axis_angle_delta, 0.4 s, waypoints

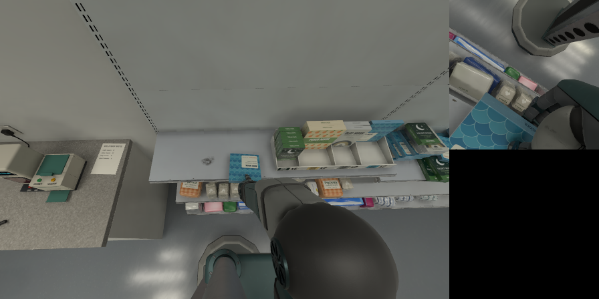R 36 479 163, 8 85 -53, -17 -51 -84, 14, tips 15 37 123, 21 64 125, 4 67 124. Base. Head 90 62. Camera -60 237 890, 0 47 -88, 100 0 0

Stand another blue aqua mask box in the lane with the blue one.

position: 0.0 0.6 5.8; rotation: -0.40 0.21 -0.89 33.4; gripper: 0.0; thumb: 0.3 2.2 -0.9; index: -0.1 -1.6 -0.6; middle: 0.0 -0.6 -0.2
base: 0.0 0.0 0.0
head: -0.1 0.0
